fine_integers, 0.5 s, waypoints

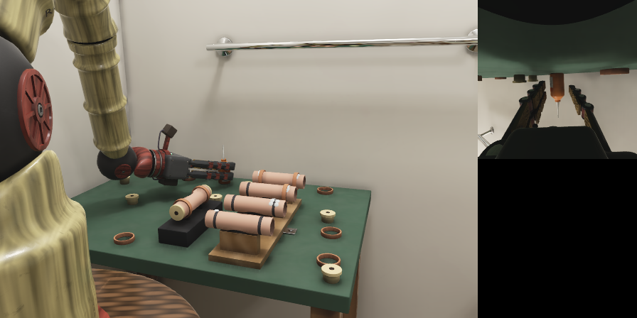R 783 -162 42, 58 -77 -25, 80 60 -1, 53. Camera -233 -183 336, 97 -3 -26, -4 -100 -2
78264,-16203,4218,8308,16839,-6517,5284

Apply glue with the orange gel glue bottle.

78695,-16800,3875,8286,16859,-6493,2852
